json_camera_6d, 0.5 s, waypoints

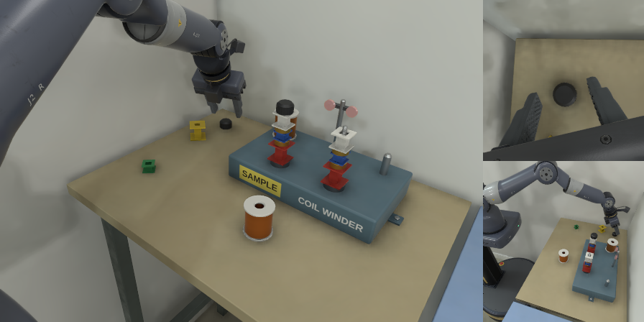R -38 -127 933, 14 52 84, 94 20 -28, 55. Camera 451, 2 -84 -54
{"arm": {"position": [-0.038, -0.127, 0.933], "rotation": [0.319, -0.828, 0.462, 0.938, 0.204, -0.281], "gripper": 0.055}}

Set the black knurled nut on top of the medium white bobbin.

{"arm": {"position": [-0.039, -0.103, 0.954], "rotation": [0.319, -0.828, 0.461, 0.938, 0.205, -0.281], "gripper": 0.055}}
